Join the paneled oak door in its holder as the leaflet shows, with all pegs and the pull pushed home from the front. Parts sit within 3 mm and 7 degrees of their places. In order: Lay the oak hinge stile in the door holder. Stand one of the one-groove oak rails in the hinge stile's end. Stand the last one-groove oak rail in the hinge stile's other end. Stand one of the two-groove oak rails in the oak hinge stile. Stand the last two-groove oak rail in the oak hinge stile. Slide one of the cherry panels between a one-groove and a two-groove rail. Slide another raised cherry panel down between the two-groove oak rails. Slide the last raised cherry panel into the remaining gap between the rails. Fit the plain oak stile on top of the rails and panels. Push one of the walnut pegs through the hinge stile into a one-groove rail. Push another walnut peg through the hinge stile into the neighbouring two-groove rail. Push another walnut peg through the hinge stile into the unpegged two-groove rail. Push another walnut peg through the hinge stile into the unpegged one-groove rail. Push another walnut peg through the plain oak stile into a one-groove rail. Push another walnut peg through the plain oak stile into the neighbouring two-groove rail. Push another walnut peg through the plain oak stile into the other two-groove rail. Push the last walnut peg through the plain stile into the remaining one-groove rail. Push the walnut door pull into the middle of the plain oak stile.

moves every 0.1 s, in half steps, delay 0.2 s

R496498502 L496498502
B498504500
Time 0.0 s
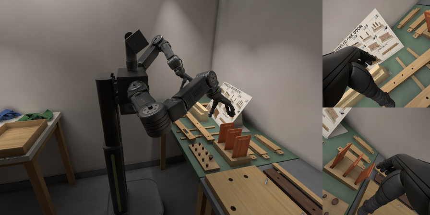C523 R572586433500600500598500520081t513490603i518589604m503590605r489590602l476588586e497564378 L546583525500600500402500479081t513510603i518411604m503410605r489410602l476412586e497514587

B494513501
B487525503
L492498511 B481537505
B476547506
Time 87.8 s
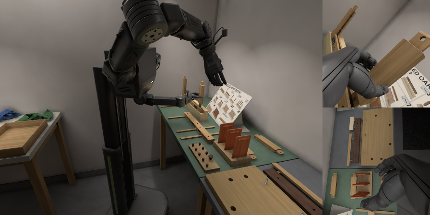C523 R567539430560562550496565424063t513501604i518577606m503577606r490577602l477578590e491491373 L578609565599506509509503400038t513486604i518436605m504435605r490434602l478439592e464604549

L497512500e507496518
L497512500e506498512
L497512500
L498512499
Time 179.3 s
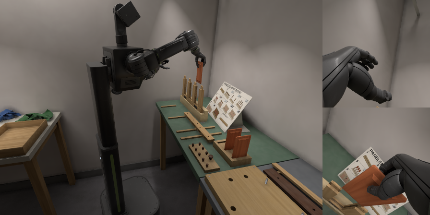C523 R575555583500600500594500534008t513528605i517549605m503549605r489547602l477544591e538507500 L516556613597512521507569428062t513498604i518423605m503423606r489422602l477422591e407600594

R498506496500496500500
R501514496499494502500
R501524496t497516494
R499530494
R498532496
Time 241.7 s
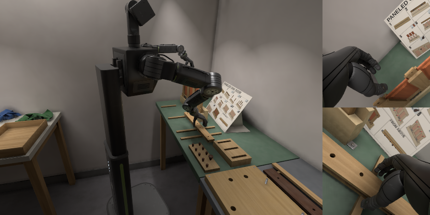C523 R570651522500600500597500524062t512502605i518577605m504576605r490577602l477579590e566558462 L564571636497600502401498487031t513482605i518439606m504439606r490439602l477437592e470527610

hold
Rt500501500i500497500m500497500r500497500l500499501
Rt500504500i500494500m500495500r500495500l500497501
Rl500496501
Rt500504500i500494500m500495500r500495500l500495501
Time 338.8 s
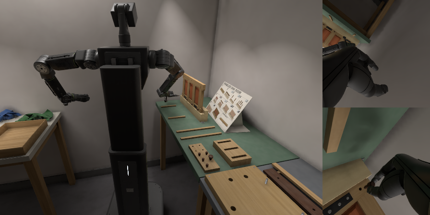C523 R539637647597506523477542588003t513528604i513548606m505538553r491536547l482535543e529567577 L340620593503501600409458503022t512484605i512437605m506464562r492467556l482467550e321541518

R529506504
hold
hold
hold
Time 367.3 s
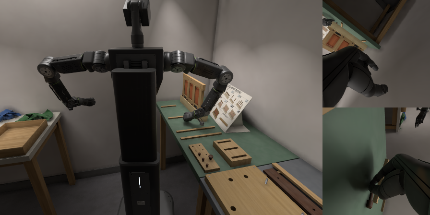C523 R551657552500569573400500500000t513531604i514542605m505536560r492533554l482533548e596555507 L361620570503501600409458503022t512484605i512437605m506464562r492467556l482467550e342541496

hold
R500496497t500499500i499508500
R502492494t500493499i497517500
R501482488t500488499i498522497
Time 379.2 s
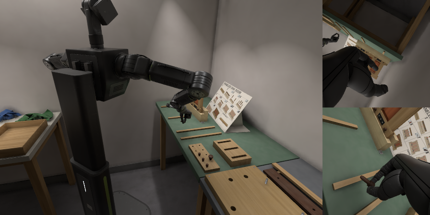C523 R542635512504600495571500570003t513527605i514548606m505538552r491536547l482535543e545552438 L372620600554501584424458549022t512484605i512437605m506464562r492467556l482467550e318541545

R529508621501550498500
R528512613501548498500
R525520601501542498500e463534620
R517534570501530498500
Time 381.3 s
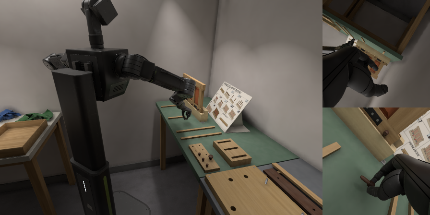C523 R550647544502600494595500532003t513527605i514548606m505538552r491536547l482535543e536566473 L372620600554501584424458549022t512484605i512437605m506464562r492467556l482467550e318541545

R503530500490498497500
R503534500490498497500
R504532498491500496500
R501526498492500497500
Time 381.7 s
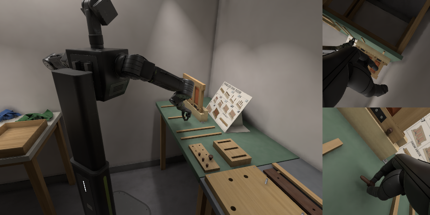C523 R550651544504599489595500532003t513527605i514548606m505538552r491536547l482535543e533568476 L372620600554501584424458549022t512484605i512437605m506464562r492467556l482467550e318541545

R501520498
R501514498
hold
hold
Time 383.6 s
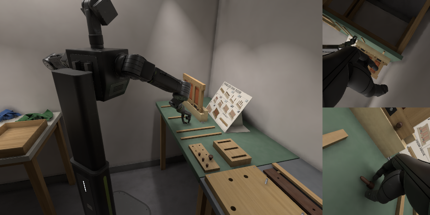C523 R550656544505599486595500532018t513518605i513560605m505537556r491535550l482534545e530571478 L372620600554501584424458549022t512484605i512437605m506464562r492467556l482467550e318541545

Rm500500504r500500502l500500501
Rm500500503
Rl501500501
Rr500500502l501500501
Rl500500501
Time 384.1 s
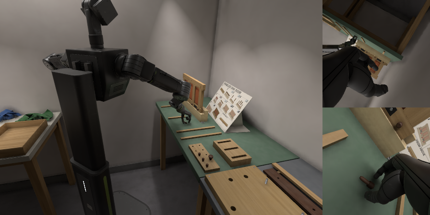C523 R550656544505599486595500532019t513517605i513561605m505537562r491534554l482533548e530571478 L372620600554501584424458549022t512484605i512437605m506464562r492467556l482467550e318541545

Rl500500501
Rr500500501l500500501
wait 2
R501488498l500500501
R500476500
R498454503e516472495
R498436503500498500500e523464492
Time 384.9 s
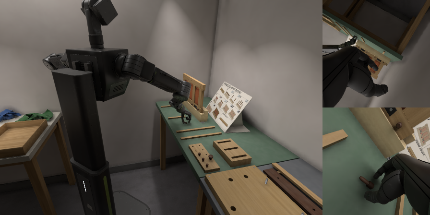C523 R550655545505599486595500532019t513517605i513561605m505537562r491534555l482533550e531570478 L372620600554501584424458549022t512484605i512437605m506464562r492467556l482467550e318541545

R499412504e530452487
R499398502e533448482
R500400500e531444485
R500416497e525446493
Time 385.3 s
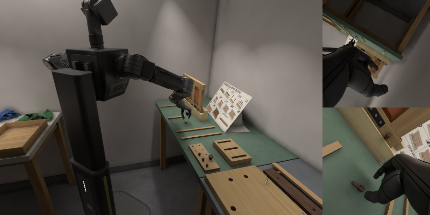C523 R550642546505599486594499533019t513517605i513561605m505537562r491534555l482533550e536563476 L372620600554501584424458549022t512484605i512437605m506464562r492467556l482467550e318541545

R500446497500500500500e516460499
hold
hold
hold
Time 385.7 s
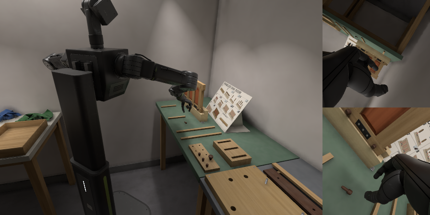C523 R550631546506599487594499534019t513517605i513561605m505537562r491534555l482533550e539556475 L372620600554501584424458549022t512484605i512437605m506464562r492467556l482467550e318541545

hold
B500499499
B500494495
B500485486
B500474475
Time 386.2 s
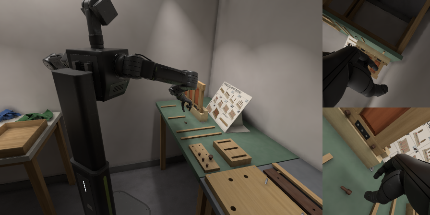C523 R550631545506599486594499533019t513517605i513561605m505537562r491534555l482533550e540556474 L372620600554501584424458549022t512484605i512437605m506464562r492467556l482467550e319541545

B499463465
B498453456
B498445449
B497439443
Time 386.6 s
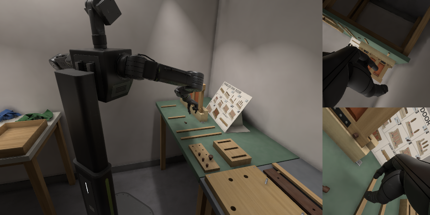C523 R567631528505599486597499526019t513517605i513561605m505537562r491534555l482533550e553556454 L394621597561501579428459555022t512484605i512437605m506464562r492467556l482467550e339540546

B497435439
B496433437
B496433437
B496435438
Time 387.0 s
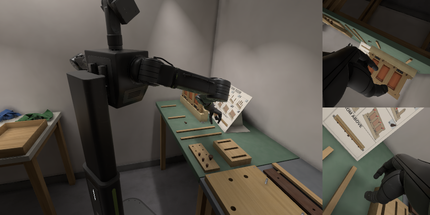C523 R597631486502599485600499509019t513517605i513561605m505537562r491534555l482533550e571556415 L439620583573501568438458567022t512484605i512437605m506464562r492467556l482467550e377541543

B497438442
B498444448
B498452455
B499461463
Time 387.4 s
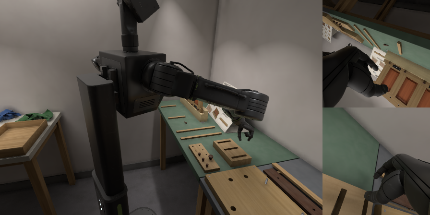C523 R621631437499599486600500491019t513517605i513561605m505537562r491534555l482533550e582556374 L482620561584501554451458576022t512484605i512437605m506464562r492467556l482467550e413541533

B499471472
B500482483
B500493493
hold
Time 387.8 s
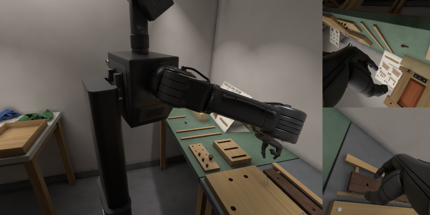C523 R631631408498599486598500481019t513517605i513561605m505537562r491534555l482533550e585556353 L505620545589501546459458581022t512484605i512437605m506464562r492467556l482467550e430541526

hold
hold
hold
hold
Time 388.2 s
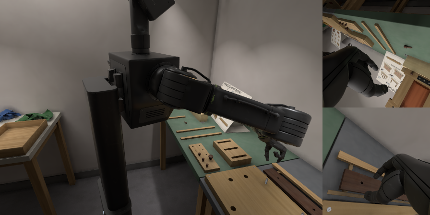C523 R630631408498599485598499481019t513517605i513561605m505537562r491534555l482533550e585556352 L505621546589501545459459581022t512484605i512437605m506464562r492467556l482467550e430541526

L508500493497494500500t500496500i500503500
L512506494493488500500t500495500i500505500
L524512491487478498500
L534518488480468497500t501495499i501504500r499500499
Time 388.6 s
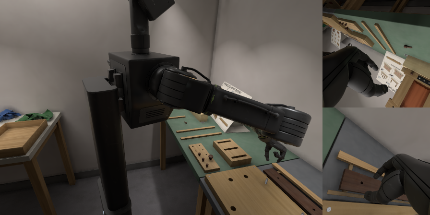C523 R631631407498599486598499481019t513517605i513561605m505537562r491534555l482533550e585556352 L506620545589501546458459581020t512483605i512438605m506464562r492467556l482467550e431541526

L542520484477462498500t500499500i500501500r499500500
L545520483475460497500
L547520480474460498500
L548520483474458498500
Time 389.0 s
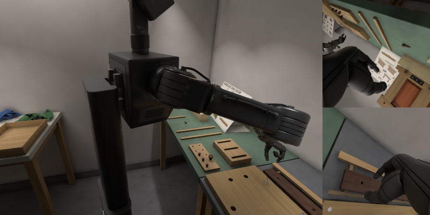C523 R631631408498599485598499481019t513517605i513561605m505537562r491534555l482533550e585556352 L511624544579506561444468576013t513478604i513442605m506464562r491467555l482467550e434544527

L548522483474458498500
L545522483475460497500
L545520483475460497500
L545518486477460498500
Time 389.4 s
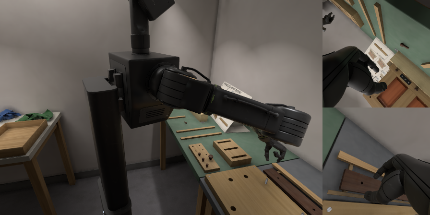C523 R631631408498599485598499481019t513517605i513561605m505537562r491534555l482533550e585556352 L520628542561516578425481563014t512479605i513441605m506464562r491467556l482467550e439550528

L546520485474460498500
L548520486474458498500
L548522486474458498500
L548520486474458498500
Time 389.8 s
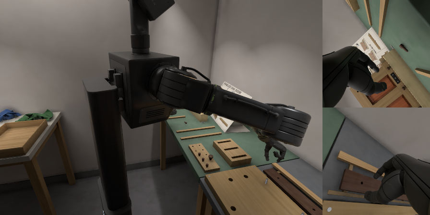C523 R631631408498599485598499481019t513517605i513561605m505537562r491534555l482533550e585556352 L526631541545525586413489549014t512479605i513441605m506464562r491467556l482467550e446556528

L547520487474460498500e561536495
L548520486474458498500e566534495
L548520489475458497500
L548518489475460497500
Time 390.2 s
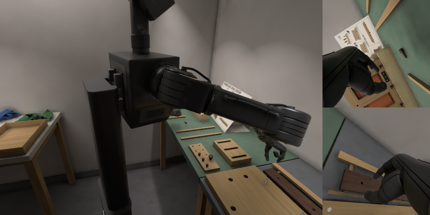C523 R631631408498599485598499481019t513517605i513561605m505537562r491534555l482533550e585556352 L533636539525538589404496528014t512479605i513441605m506464562r491467556l482467550e455562527

L546518489475460497500
L546518489475460497500
L546518489475460497500
L547520490474458498500
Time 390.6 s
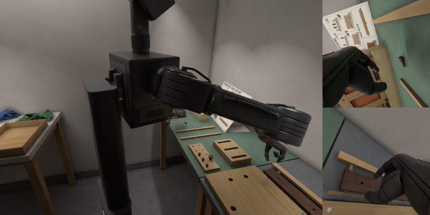C523 R631631407498599485598499481019t513517605i513561605m505537562r491534555l482533550e585556352 L541639538505550587400501505014t512479605i513441605m506464562r491467556l482467550e465568525

L547520490474458498500
L546520492475460497500
L536528495480468497500
L527534500484474498500
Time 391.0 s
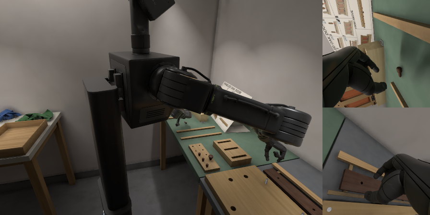C523 R631631407498599485598499481019t513517605i513561605m505537562r491534555l482533550e585556352 L548644537486562577402501481014t512479605i513441605m506464562r491467556l482467550e475573521

L514536505
L504530505
L499520504498498499500
L496510502
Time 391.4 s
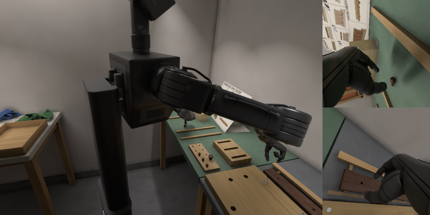C523 R631631407498599486598499481019t513517605i513561605m505537562r491534555l482533550e585556352 L552649537476568569405500468014t512479605i513441605m506464562r491467556l482467550e480576518

hold
hold
hold
hold
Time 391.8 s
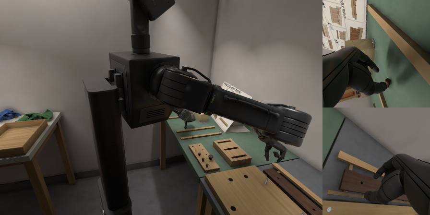C523 R631631407498599486598499481019t513517605i513561605m505537562r491534555l482533550e585556352 L552651537476569569406500467014t512479605i513441605m506464562r491467556l482467550e480577517

hold
L497498500
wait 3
L496500505
L496502509500502500500
L492508517
L489514522498502499500e500496503
L489520524
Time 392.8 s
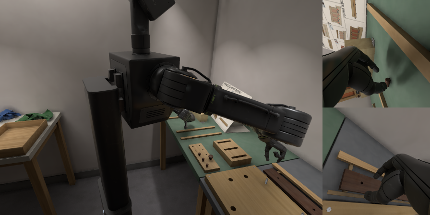C523 R631631407498599486598499481019t513517605i513561605m505537562r491534555l482533550e585556352 L552652538476569569405500468014t512479605i513441605m506464562r491467556l482467550e480577517

L489522524
L492520521
L494514515
hold
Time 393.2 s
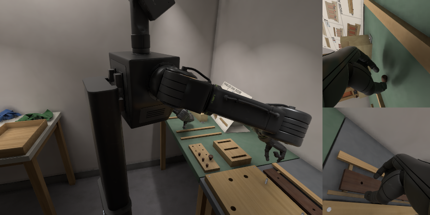C523 R631631407498599486598499481019t513517605i513561605m505537562r491534555l482533550e585556352 L550655542477569568405500468014t512479605i513441605m506464562r491467556l482467550e480577517

L496502502
hold
Lt500496500i500502500
Lt500494500i500505500
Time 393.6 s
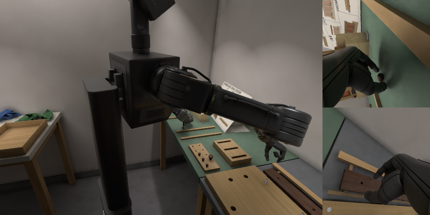C523 R631631407498599486598499481019t513517605i513561605m505537562r491534555l482533550e585556352 L550657544477569568405500468014t512479605i513441605m506464562r491467556l482467550e480577517

hold
Lt500494500i500505500
Lt500494500i500505500
Lt500494500i500505500
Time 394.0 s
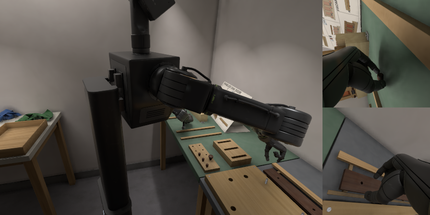C523 R631631407498599486598499481019t513517605i513561605m505537562r491534555l482533550e585556352 L550657544477569568405500468006t512473605i513446605m506464562r491467556l482467550e480577517

Lt500494500i501505500
Lt501495498i501504498
Lt501491497i501509497m500500498r500499498l500500498
Lt502488495i502512495m500500497r500500497l501500498
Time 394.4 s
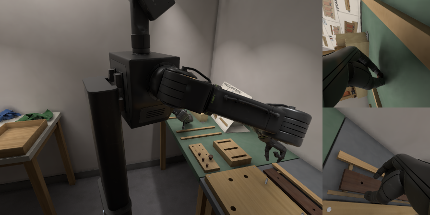C523 R631631407498599486598499481019t513517605i513561605m505537562r491534555l482533550e585556352 L550657544477569568405500468002t512470606i513448606m506464562r491467556l482467550e480577517

hold
Lt501487496i502513496m500500497r500500498l501500498
Li502512496m500500497r500500498
Lr500500498l500500498
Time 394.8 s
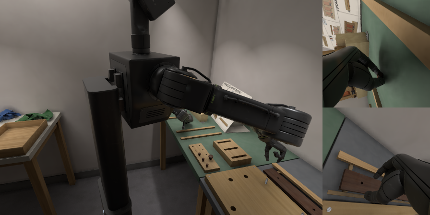C523 R631631407498599486598499481019t513517605i513561605m505537562r491534555l482533550e585556352 L550657544477569568405500468001t513470605i513449605m506463559r491466553l482467548e480577517

hold
Lt502487495m500500497r500500498l500500498
hold
L498496499
L498492499m500499498r500499498l500499498
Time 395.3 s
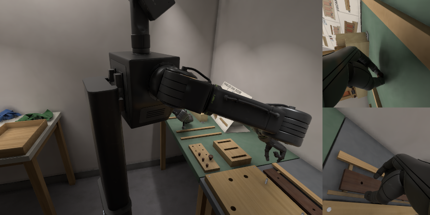C523 R631631407498599486598499481019t513517605i513561605m505537562r491534555l482533550e585556352 L550657544477569568405500468000t513469605i513449605m506463555r492467550l482467545e480577517

L498484499
L498476499
L497470500
L498466499r500499499l500499499
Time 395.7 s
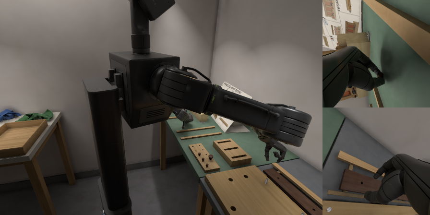C523 R631631407498599486598499481019t513517605i513561605m505537562r491534555l482533550e585556352 L550655544477569568405500468001t513469605i513449605m506462553r492466548l482466544e479576518

L499462502502506501500
L500456503503512500500
L502450507504522501500
L504444511506534502500
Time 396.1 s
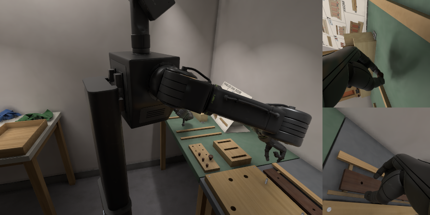C523 R631631407498599486598499481019t513517605i513561605m505537562r491534555l482533550e585556352 L550649544479569569404500471001t513469605i513449605m506462553r492465547l481465543e477573521

L505442514506542502500r500499499
L506440515506546502500
L504440515506548502500e461446529
L505438516509550502500
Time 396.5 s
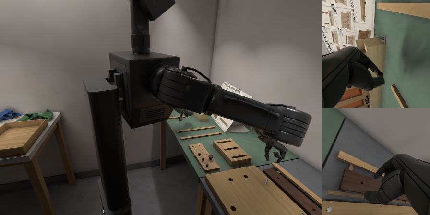C523 R631631407498599486598499481019t513517605i513561605m505537562r491534555l482533550e585556352 L552640546493567574400500491001t513469605i513449605m506462553r492464547l481465543e470567525

L505438516509550502500
L507436518508550503500
L506436519508550503500
L505438516506550502500
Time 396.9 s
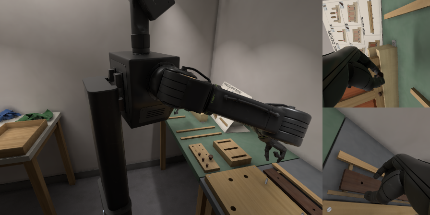C523 R631631407498599485598499481019t513517605i513561605m505537562r491534555l482533550e585556352 L554628549516563576403497523001t513469605i513449605m506462553r492464547l481465543e463558529

L505438516506548502500
L507438518506548502500
L507436520509550502500
L507436520509550502500
